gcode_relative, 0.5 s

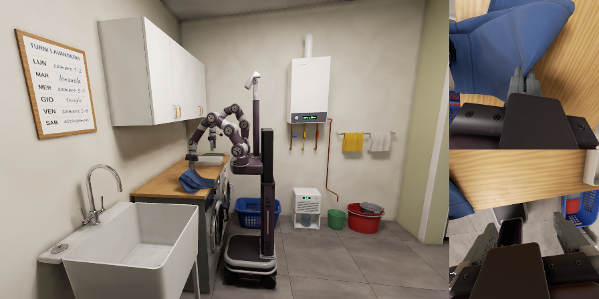R 352 -228 1124, 0 0 -100, 1 -100 0, 94. L 465 126 1017, 9 17 -98, 99 3 10, 7. Base. Camera -65 1630 1484, 16 -97 -19, -99 -16 -3

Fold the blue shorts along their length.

T2 G91 G1 X-46.0 Y0.6 Z69.2 A0.4 B-8.3 C0.1 S4.7
